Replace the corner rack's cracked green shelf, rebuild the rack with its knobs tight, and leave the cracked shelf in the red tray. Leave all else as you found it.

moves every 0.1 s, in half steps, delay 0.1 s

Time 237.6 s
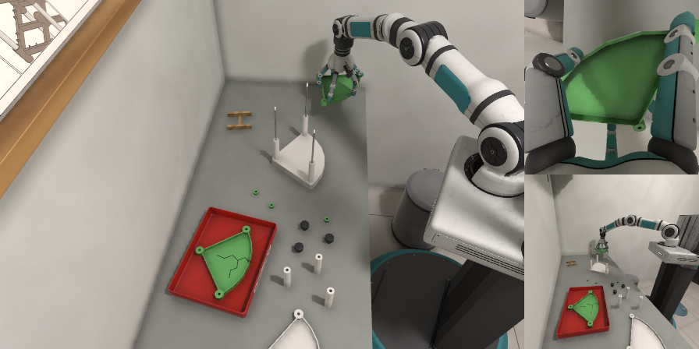C550 R560750574500600500428500570129t500426647i605465636m542557647r457559647l394466635e595651485

hold
hold
hold
hold
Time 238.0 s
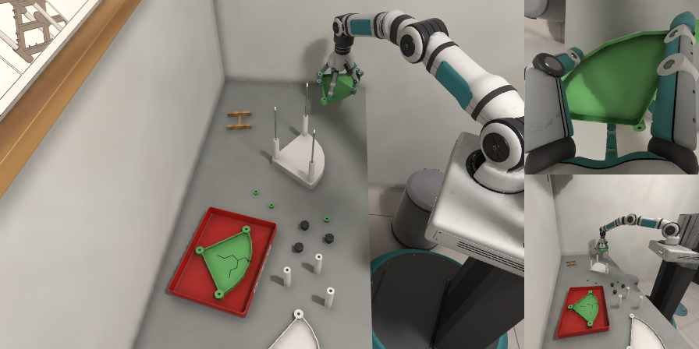C550 R560749574500600500428501570129t500426647i605465636m542558647r457559647l395466636e595650485

R497466490500494500500
R492434481500488500500
R488400473503482501500
R487384466500478500500
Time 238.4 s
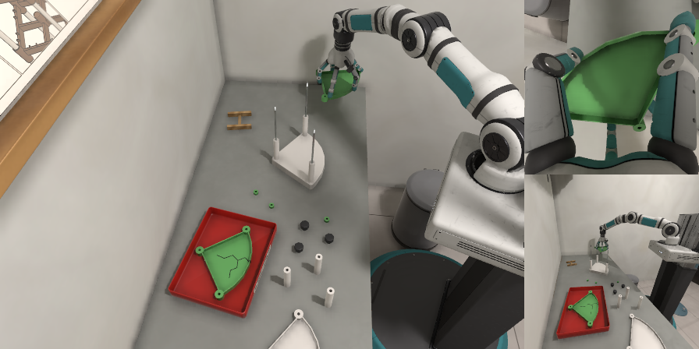C550 R559745573500600500426500568129t500426647i605465636m542558647r457559647l395466636e595643484

R484374465500478500500
R482378462500476500500
R477382451499474498500
R469392437497474499500
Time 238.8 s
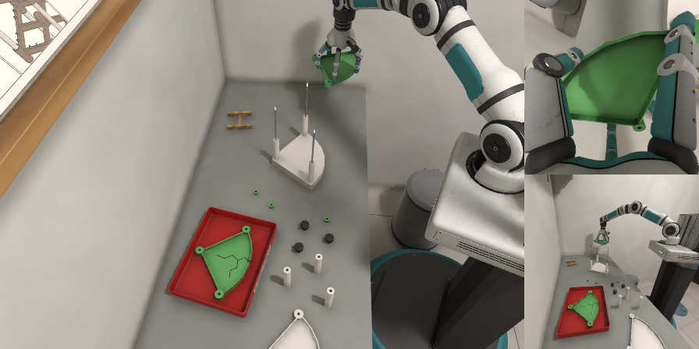C550 R555717565500600501415499553129t500426647i605465636m542558647r457559647l395466636e596623476

R458420416497474499500
R451448399500474500500
R446474388500474500500
R444488385498474501500
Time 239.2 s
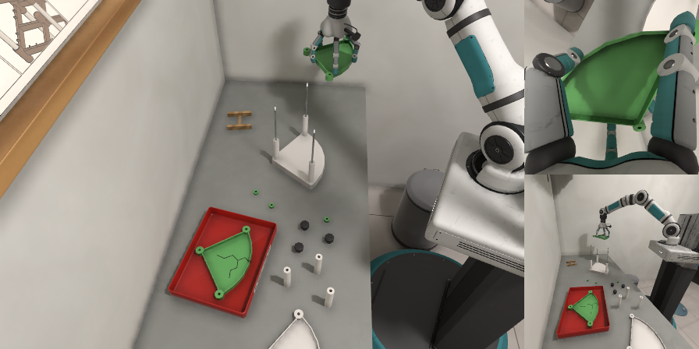C550 R546700548500600501406500535129t500426647i605465636m542558647r457559647l395466636e594606464

R443496383498476501500
R444498385500476500500
R445498387499478498500
R447496390497478499500
